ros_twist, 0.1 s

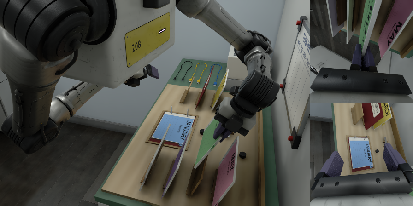R -92 275 285, 20 81 -55, 88 10 47, 94. L 256 88 259, -43 -8 -90, 89 13 -44, 6. Base. Camera 364 -507 721, -40 75 -52, 89 46 -2

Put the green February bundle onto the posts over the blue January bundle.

right_twist: {linear: {x: 0.000, y: 0.000, z: 0.000}, angular: {x: 0.00, y: 0.00, z: 0.00}}
right_gripper: {position: 0.094}
left_twist: {linear: {x: -0.046, y: 0.206, z: 0.104}, angular: {x: -0.21, y: 0.69, z: 0.01}}
left_gripper: {position: 0.000}
cmd_vel: {linear: {x: 0.000, y: 0.000}, angular: {z: 0.00}}
